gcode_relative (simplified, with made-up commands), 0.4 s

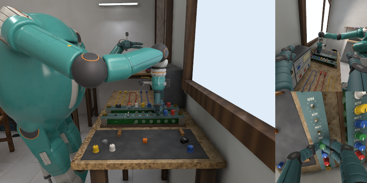R 501 -152 65, 0 1 -100, 18 98 1, 4, tips 0 -11 144, 12 10 146, -12 11 146. L 369 293 339, 29 -96 -7, -96 -29 4, 126, tips 0 75 145, 12 -74 147, -12 -74 147. Base. Camera 425 -809 314, -1 97 -25, 100 1 -2

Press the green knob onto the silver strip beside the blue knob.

T1 G91 G1 X-0.1 Y-0.2 Z-3.4 A0.0 B0.0 C0.0 S0.0
